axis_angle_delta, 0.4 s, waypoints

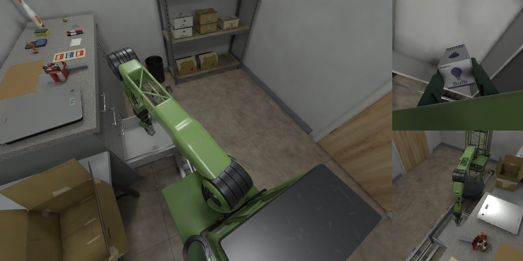R 851 162 435, 0 -1 -100, 56 -83 1, 52. Base. Camera 2 160 1508, 48 -28 -83, -50 -87 0

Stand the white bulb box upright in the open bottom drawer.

position: 0.0 -0.1 -12.5; rotation: 0.17 -0.98 -0.05 0.2; gripper: 4.7
base: 0.0 0.0 0.0
